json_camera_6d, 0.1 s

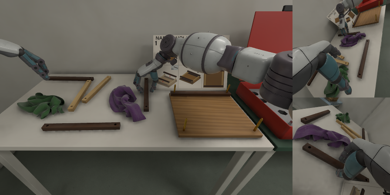R 1 -45 760, 0 81 58, -100 0 0, 36, tips 21 30 153, 30 86 155, 6 87 155. L -418 -52 466, 1 82 58, -71 41 -57, 119, tips 22 14 152, 30 -130 154, 6 -130 154. Base. Head 0 35. Camera 433, 0 -81 -58
{"right": {"position": [0.001, -0.045, 0.760], "rotation": [0.001, 0.580, -0.815, -1.000, 0.000, -0.002], "gripper": 0.036, "thumb": [0.021, 0.030, 0.153], "index": [0.030, 0.086, 0.155], "middle": [0.006, 0.087, 0.155]}, "left": {"position": [-0.418, -0.052, 0.466], "rotation": [0.705, 0.406, -0.581, -0.709, 0.410, -0.574], "gripper": 0.119, "thumb": [0.022, 0.014, 0.152], "index": [0.030, -0.130, 0.154], "middle": [0.006, -0.130, 0.154]}, "base": [0.000, 0.000, 0.000], "head": [-0.001, 0.619]}

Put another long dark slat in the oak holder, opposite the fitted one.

{"right": {"position": [0.001, -0.040, 0.763], "rotation": [0.001, 0.582, -0.813, -1.000, 0.000, -0.001], "gripper": 0.036, "thumb": [0.022, 0.030, 0.153], "index": [0.030, 0.086, 0.155], "middle": [0.006, 0.086, 0.154]}, "left": {"position": [-0.418, -0.052, 0.466], "rotation": [0.705, 0.406, -0.581, -0.709, 0.410, -0.574], "gripper": 0.119, "thumb": [0.022, 0.014, 0.152], "index": [0.030, -0.130, 0.154], "middle": [0.006, -0.130, 0.154]}, "base": [0.000, 0.000, 0.000], "head": [0.001, 0.619]}
